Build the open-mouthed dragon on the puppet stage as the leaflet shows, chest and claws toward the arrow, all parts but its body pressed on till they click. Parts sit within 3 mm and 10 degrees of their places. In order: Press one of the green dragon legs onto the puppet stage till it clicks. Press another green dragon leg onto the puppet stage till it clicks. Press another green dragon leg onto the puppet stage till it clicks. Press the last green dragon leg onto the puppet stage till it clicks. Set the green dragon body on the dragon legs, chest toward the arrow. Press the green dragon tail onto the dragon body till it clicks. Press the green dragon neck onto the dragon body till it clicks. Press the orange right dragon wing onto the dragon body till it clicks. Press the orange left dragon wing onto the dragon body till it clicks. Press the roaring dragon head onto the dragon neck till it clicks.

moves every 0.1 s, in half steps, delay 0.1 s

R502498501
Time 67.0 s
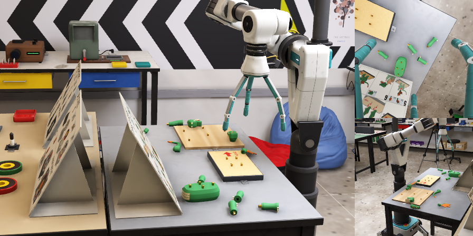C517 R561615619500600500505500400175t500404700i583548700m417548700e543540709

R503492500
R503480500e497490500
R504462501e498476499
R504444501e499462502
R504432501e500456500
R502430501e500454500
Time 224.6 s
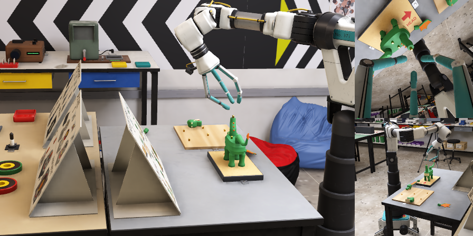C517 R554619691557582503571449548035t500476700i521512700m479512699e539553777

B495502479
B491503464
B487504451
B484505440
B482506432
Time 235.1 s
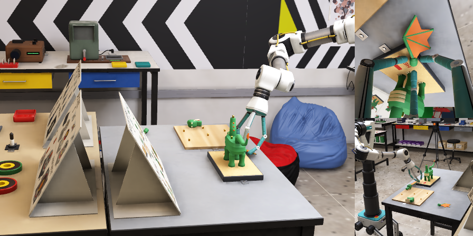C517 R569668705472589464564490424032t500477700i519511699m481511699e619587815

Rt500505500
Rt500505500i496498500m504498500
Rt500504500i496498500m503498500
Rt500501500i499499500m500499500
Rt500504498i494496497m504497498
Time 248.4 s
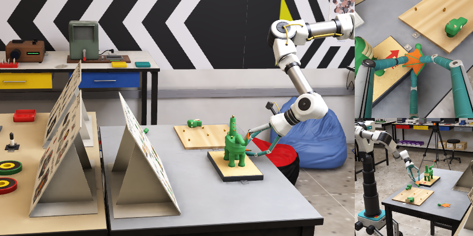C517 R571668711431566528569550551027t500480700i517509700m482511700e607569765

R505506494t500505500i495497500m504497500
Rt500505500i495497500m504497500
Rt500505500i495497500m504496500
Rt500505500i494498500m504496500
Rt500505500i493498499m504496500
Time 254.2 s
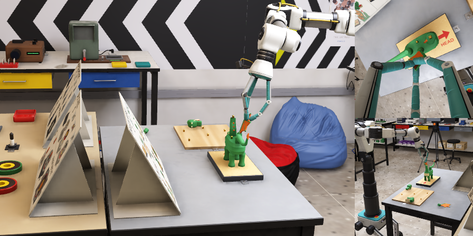C517 R567630681476594476572533561000t500497697i507499699m496508698e606553787

R496522502i470487485
R496524502t500521491i468486483m524479486
R496518502t500524489i465484480m527477483
R499508502t500527487i461482477m531475480
R500498500t500528486i459482475m532474479
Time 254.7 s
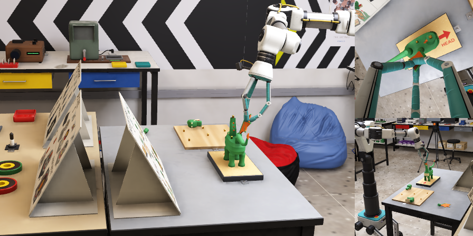C517 R567631681476594476571534561000t500498697i506499698m497508697e606554787

R503492500
R504492498m531473479
Rm530472479
Rt500524488i463484478m526473482
Rt500518492i470488485m518478488
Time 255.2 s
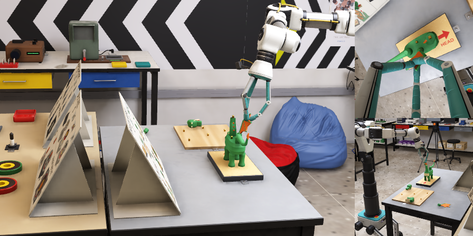C517 R567630681477594476572533561000t500498696i506498698m498509697e607554787

hold
Rm519478488
R504496498500502500500
R504496498500506500500
R504494498500508500500
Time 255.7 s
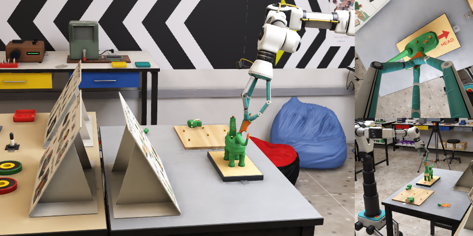C517 R567630681476594476572533561000t500498697i507498699m498509697e606554787

R504492498499510502500
R502492497497510500500
R501492498497510500500
R501494498497508500500
R503496500499506502500
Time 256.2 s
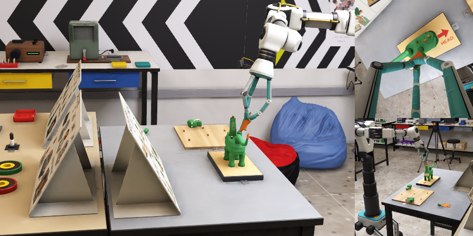C517 R567629681475594477576534555000t500498697i507498699m498509697e606553787

hold
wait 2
R502498497
R502496497
R502490497
R504482498
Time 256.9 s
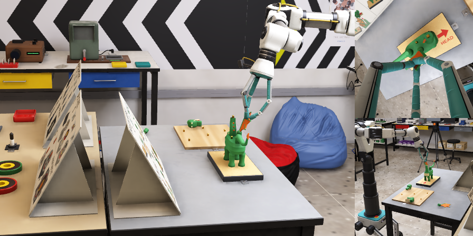C517 R567629681474594477577535554000t500498697i507498699m498509697e606553787

hold
R503488500
hold
R501496498
hold
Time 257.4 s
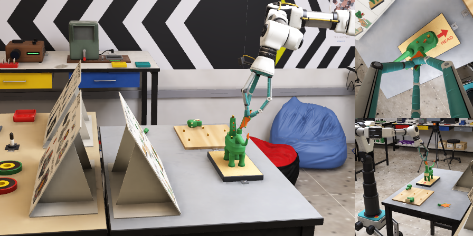C517 R567627681474594477577535554000t500498697i507498699m498509697e607552787

hold
R502500497498498499500
R501502498498496496500
R500506500496496495500
R500510500
R503514500
R504514498498500499500e499508502
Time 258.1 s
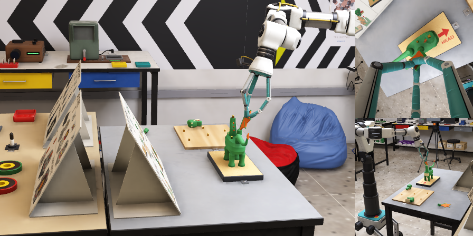C517 R567628681476594475577534555000t500498697i507498699m498509697e607553788

R504510498e499502502
hold
hold
R501498498
hold
hold
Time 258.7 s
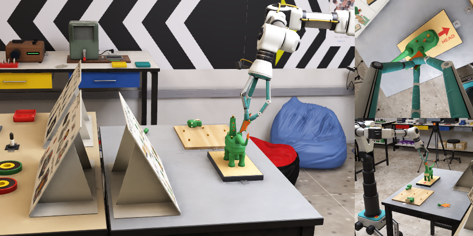C517 R567630681477594474577534554000t500498697i507498699m498509697e607554788

hold
R501504498
R501512498
R498518499
R497518500
R493524502t500522490i466486481m523476485
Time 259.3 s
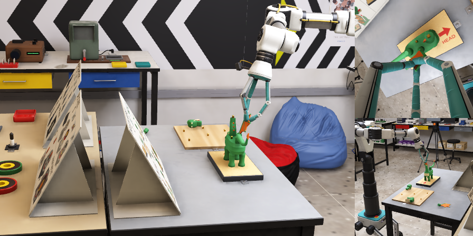C517 R567631681477594474577534554000t500498696i506498699m498509697e607555788

R493526502t500525488i463484478m527474482
R496520502t500528486i459482475m531472479
R499508502m532474479
R502498501t500527487
R506490499
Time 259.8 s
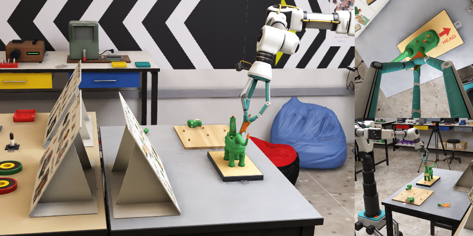C517 R567631681477594474577534554000t500499696i506498698m499509697e607555788

R506490499
hold
hold
Rm530472479
hold
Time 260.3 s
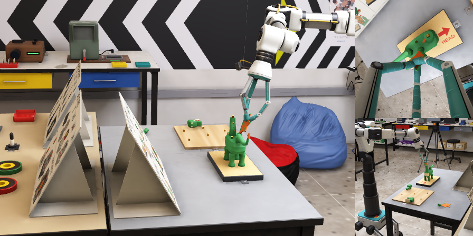C517 R567631681477594474577534554000t500499696i506498698m499510697e607555789

hold
R504498498
R504502498t500521491i468486483m524480485
R504504498t500507497i489495495m508492496
Rt500499500i501500500m499500500
Rt500499500i501501500m499500500
Rt500498500i500501500m499500500
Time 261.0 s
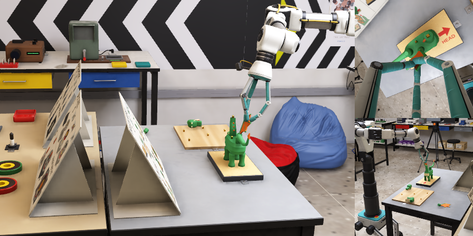C517 R567631681477594474577534554001t500497696i508498699m498510697e607555789

Rt500498500i500501500m499500500
Rt500494500i504504499m494501500
Rt500486502i509510500m485503501
Rt500486503i510511501m485502502
Rt500490502i508511501m491500502
Rt500495501i505508501m497498501
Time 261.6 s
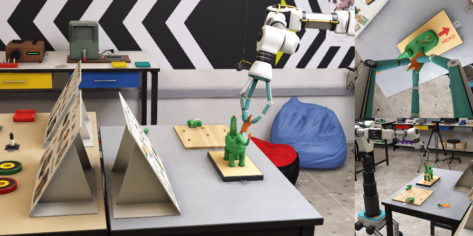C517 R567631681477594474577534554025t500483698i517506699m484513698e607555788

Ri503506500
Ri502505500
hold
Ri501503501m500498500
hold
R503496500i500502501
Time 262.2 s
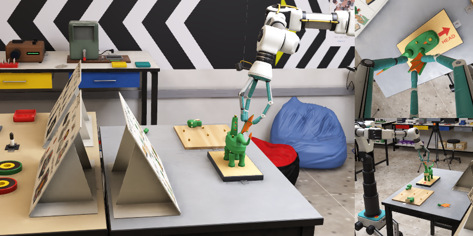C517 R567631681477594474577534554034t500478699i521512699m480512700e607555788

R503486500m500497500
R502472497i500502501
R502454497i499502500
R504440498i498501500
R504438498m501500499
R503444500i499498500
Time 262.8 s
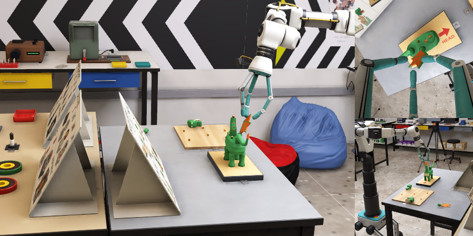C517 R567626681477594474577534554033t500478699i520514700m480510700e607552789

R501460498i499497500m500501500
hold
hold
hold
hold
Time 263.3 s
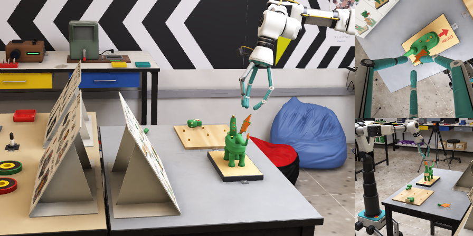C517 R567618681477594474577534554031t500478699i519511700m480511699e607549789

B501499500
B504495500
B512486500
B521476500
R497500508 B529467500
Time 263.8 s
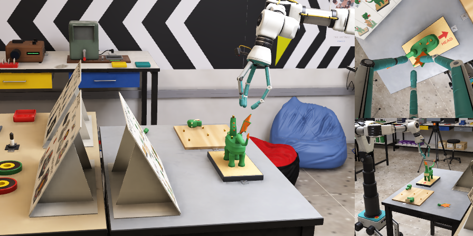C517 R562618684477594475577534555031t500478699i519511700m480511699e601549793

B534460499
B539455499
B542452499
B543451500
R502498497 B542453500
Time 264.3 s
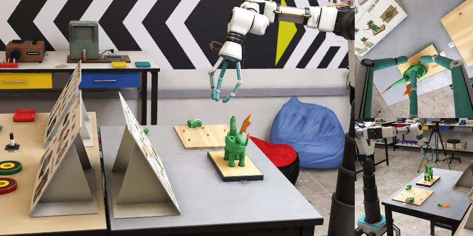C517 R537618706477594474577534554031t500478699i519511700m480511699e577549814

B539457500
B534462499
B528469499
B520477500
B511487500
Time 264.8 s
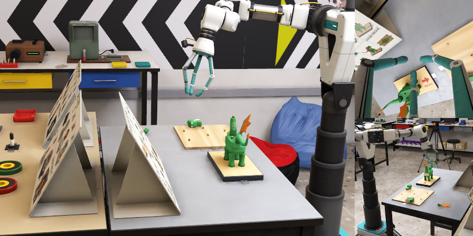C517 R518618722477594474577534554031t500478699i519511700m480511699e560549827

hold
hold
hold
hold
hold
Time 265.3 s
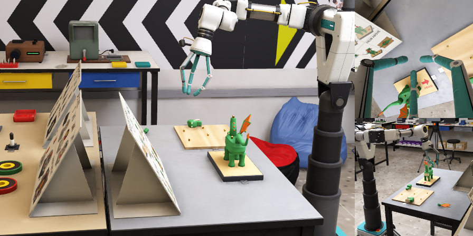C517 R517618721477594475577534554031t500478699i519511700m480511699e556549828

hold
hold
hold
hold
hold
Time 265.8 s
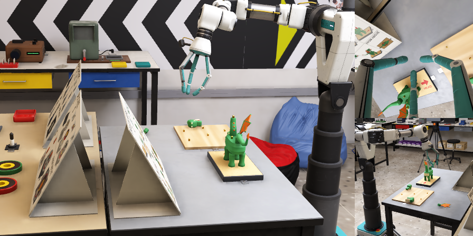C517 R516618723477594474577534554031t500478699i519511700m480511699e557549830

R490510513502506497500
R474526531503512492500
R450548555505522486500
R433566575506528482500
R419578589507534480500
R413582597509538479500
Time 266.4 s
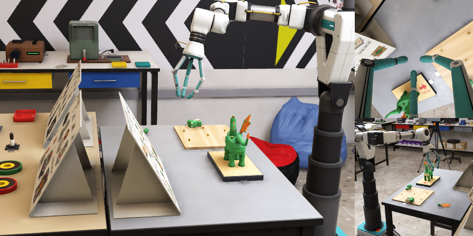C517 R508626732481596479585526545031t500478699i519511700m480511699e557553832

R412586599510540480500e500534497
R412586599512540481500
R412586599513540482500
R412586599513540482500
R412584599514540485500
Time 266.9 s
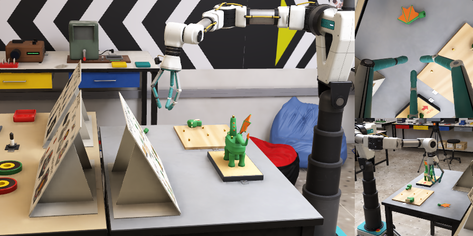C517 R493642750491599489596512524031t500478699i519511700m480511699e556559830

R417580595514538485500
R432566579513532490500
R450550560510524493500
R471530535508514496500
hold
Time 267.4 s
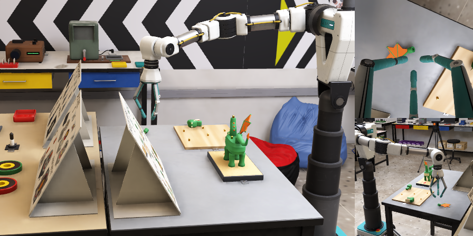C517 R477658769500600498600500500031t500478699i519511700m480511699e556568817

hold
hold
hold
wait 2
R506496499
R507496500
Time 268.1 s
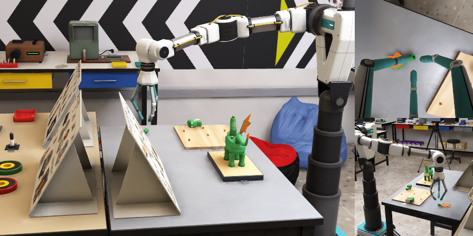C517 R475660771500600500600500498031t500478699i519511700m480511699e556570812

hold
hold
R506496499
hold
hold
hold
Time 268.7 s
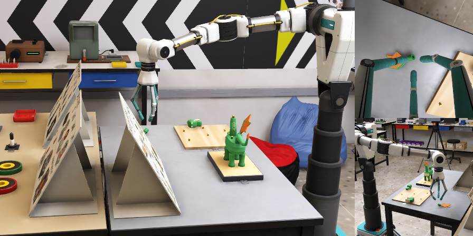C517 R475660772500600500600500498031t500478699i519511700m480511699e556570813

R504516498
R503538500
R504556498
R503560500
R504554498499500502500
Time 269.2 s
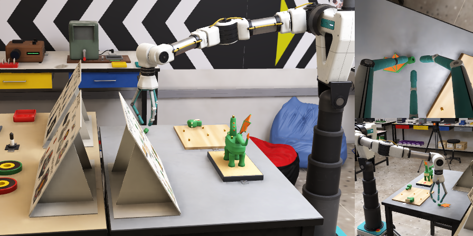C517 R475666772501600500600499498031t500478699i519511700m480511699e557573811

R506544499
R506526499
R506512499
hold
Rt500502500i497498500m503499500
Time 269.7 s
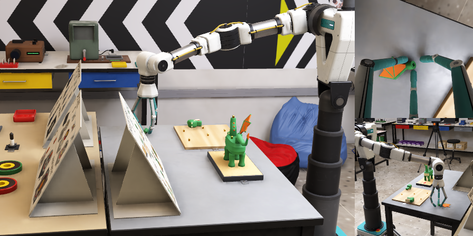C517 R475673771500600500600500498031t500478699i519511700m480511699e558578807

Rt500505500i495497500m505498500
Ri495497500
Rt500505500i496497500m504498500
Rt500501500i497498499
Rt500506498i492496497m507495497
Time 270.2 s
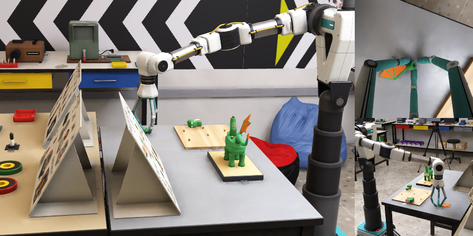C517 R475674771500600500600500498019t500484699i513507700m485509700e558578807

Rt500507498i491495497m509494497
hold
hold
Rt500504499i499500499m504495498
hold
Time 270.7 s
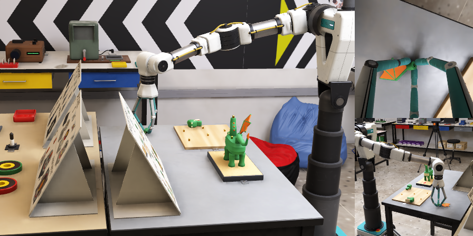C517 R475674771500600500600500498013t500485699i508504698m488508699e558578807

hold
R506494499i498499500
R506486499
R506474499e494484508
R504460501
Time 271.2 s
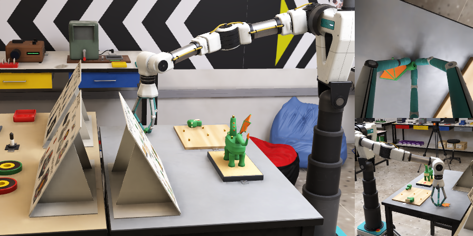C517 R475673771500600500600500498014t500485699i508505698m487508699e558578807

R506450499
R506446499
R506446499
R506462499
R506476499
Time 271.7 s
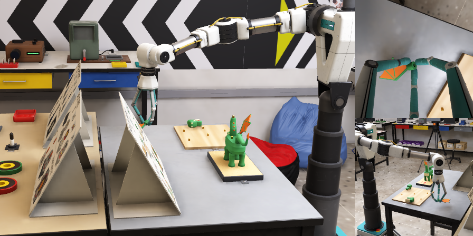C517 R475664771500600500600500498014t500485699i508505698m487508699e557572812

Rm504494498
hold
hold
R510498490500514500500
R516498482501528498500
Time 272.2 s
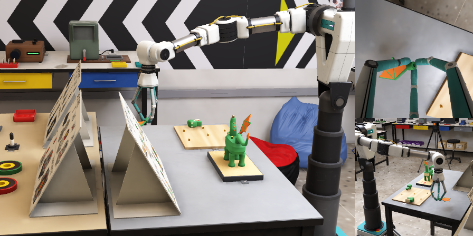C517 R475662771500600500600500496014t500485699i508505698m487508699e556571813

R527498468500550497500
R535496457500568497500e499496494
R542496449498580496500e500494497
R544496445499586494500
R546498442499590494500i498498499m505494498
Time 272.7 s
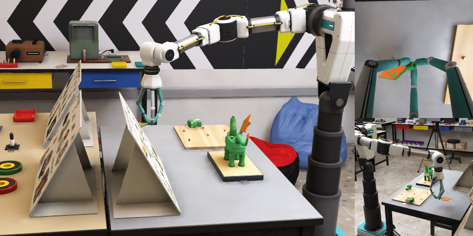C517 R481662763502600499589498454014t500485699i508505698m487508699e556570814

R545498441500592493500t500505498i497497498m505493498
R546498442500592493500t500506498i496497498m506493497
R545496444500592493500e501498483
R546496442502590494500e501496483
R544496443503590492500e504496478
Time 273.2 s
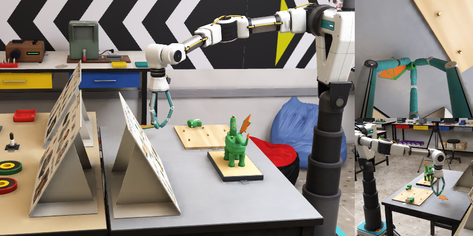C517 R490662752505600497544495410013t500485699i507504698m487507699e556570812

R545496441503590492500e502500474
R545498441503592492500e502500474
R546498442504592491500
R545498444504592491500
R544496443504590491500
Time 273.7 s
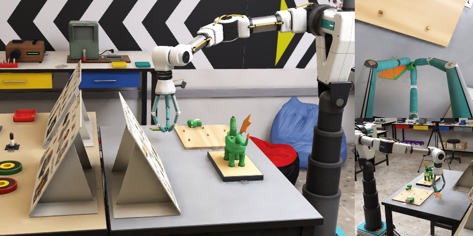C517 R499662740508600495482497402013t500485699i507504698m487507699e557569807

R545498441506590492500
R544498443506590492500e503498470
R545498441507590490500
R544496443507590490500
R544498443507592490500
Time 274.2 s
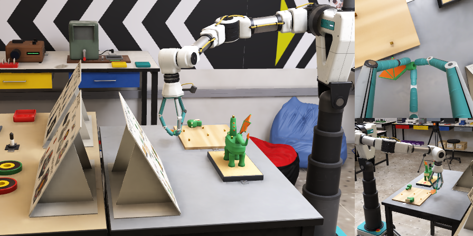C517 R506662730511599494432503426013t500485699i507504698m487507699e557569803

R545500444508592489500
R546504442508590489500i498498499e508502466
R546506442510590490500e507502458
R545508441510590490500e508502456
R544510443511590488500
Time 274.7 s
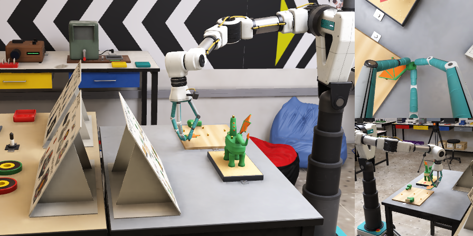C517 R515663718514599493403512481013t500485699i508504698m487507699e558569797

R544512443511590488500
R542514444511588488500
R541512446511584488500
R537510455509570492500e511506466
R528508466508554493500
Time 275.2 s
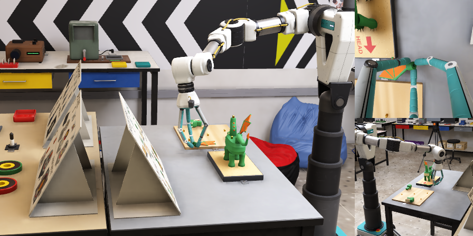C517 R523666707517598491411519541013t500485699i508504698m487507699e561571788

R519504479505532496500i499499500m505494498
Rt500504499i501500500m504495498
R505498496500506500500
Ri500499500
hold
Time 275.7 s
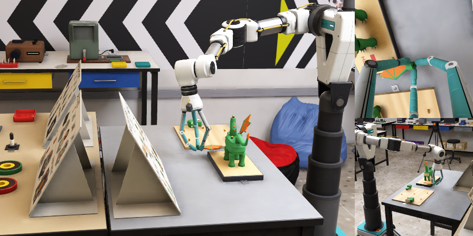C517 R526667704517598490420519557014t500485699i509504698m487507699e562571786

R503498500500500500500
R500504497501500498500
R498516496502498494500
R496526495503496490500
R498530496503494490500
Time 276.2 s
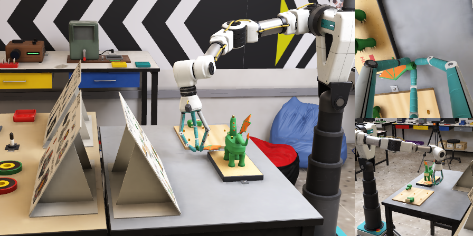C517 R525668703519598491421521557014t500484699i509504698m487507699e563572784

R498528499
R503524500
R503516500
R504510501t500505498i497499499m506495498
R503504500500500500500
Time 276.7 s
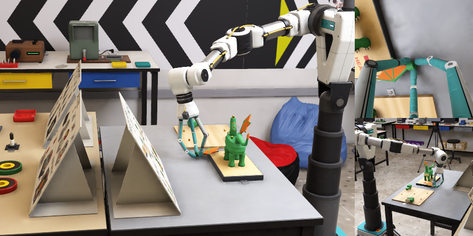C517 R525674703523597492420524555014t500485699i509504698m487507699e567577776

hold
Ri499500500m506494498
hold
Rt500505499
Ri498499499
Rt500504499i499499499m505495498
